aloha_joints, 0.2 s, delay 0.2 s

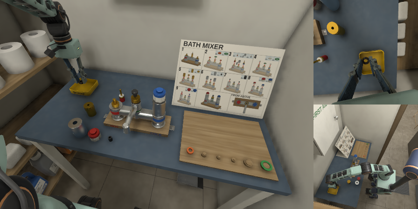R joints -31 47 -9 73 7 62 13, 575 257 96, -1 -1 -100, -14 99 -1, 25. Torso joints 320. Base. Camera 62 -217 528, 69 12 -71, 19 -98 2
[-0.539, 0.817, -0.162, 1.271, 0.127, 1.079, 0.222, 0.18, 0.320, 0.000, 0.000, 0.000]

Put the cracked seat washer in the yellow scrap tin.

[-0.574, 0.913, -0.189, 1.174, 0.160, 1.072, 0.394, 0.00, 0.320, 0.000, 0.000, 0.000]
